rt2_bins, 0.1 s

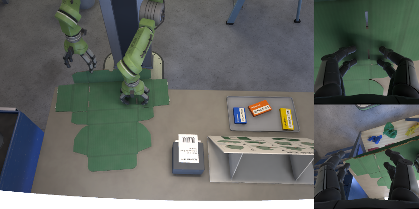R 389 -149 920, 17 -3 -99, 24 97 1, 98, tips 18 -60 149, 18 53 150, -18 54 150, -18 -54 150. L 514 94 836, 1 1 -100, 0 100 1, 53, tips 19 37 146, 18 -32 145, -18 -32 145, -18 35 145. Base. Camera 1077 210 1898, -45 -1 -89, -2 100 0

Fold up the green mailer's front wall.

0 130 127 128 128 129 115 42 128 130 128 128 128 128 128 126 128 128 128 128 123 128 132 128 128 128 127 128 128 128 128 128 128 128 128 128 128 128 128 128 128 128
